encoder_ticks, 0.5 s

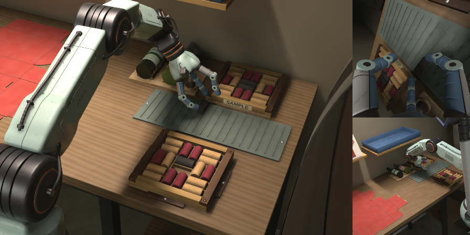R joints 5 59 56 -43 69 -66, 620 -223 60, -11 -63 -76, 13 75 -64, 68, tips 0 -42 146, 36 21 147, -36 21 146. Torso joints 292. Base. Camera -543 -395 915, 76 17 -62, 24 -97 3
2110,2719,2681,1562,2834,1297,68,0,-42,146,36,21,147,-36,21,146,292,0,0,2048

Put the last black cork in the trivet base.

2112,2739,2672,1558,2824,1305,52,0,-35,146,28,16,145,-29,17,146,292,0,0,2048
